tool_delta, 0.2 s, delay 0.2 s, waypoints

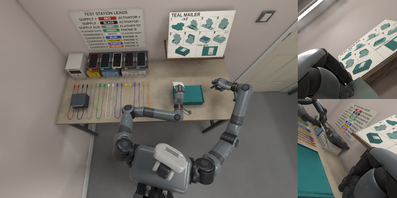R 453 960 523, -38 88 28, -74 -47 48, 0, tips 23 43 81, 23 47 124, 6 44 75, -13 40 67. L 199 930 504, 3 32 95, -2 95 -32, 0, tips 17 -45 122, 24 -56 124, 6 -58 124, -13 -54 120. Base. Camera 1940, -3 91 41, 100 3 0

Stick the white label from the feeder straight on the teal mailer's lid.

R500500500500500500500t500501499i500501500m500500500r500500500 L595524480501500500500t502487495i499509496m500506497r500500500 B500500500
